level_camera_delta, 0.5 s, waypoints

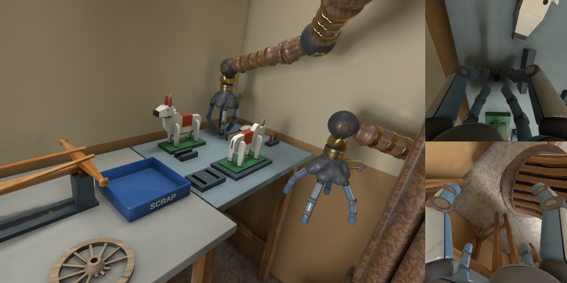R 410 486 709, 1 100 0, -63 0 -78, 195, tips 0 -110 179, 109 0 179, 0 109 179, -109 0 179. L 90 415 1169, 0 100 1, 100 0 2, 45, tips 0 32 179, 32 0 179, 0 -32 179, -32 0 179. Base. Camera 1273, 4 39 92, 99 -11 0

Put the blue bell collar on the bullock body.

R500500500t500500500 L501519499499500500501t500500500i499500500m500500500r500501500 B500500500
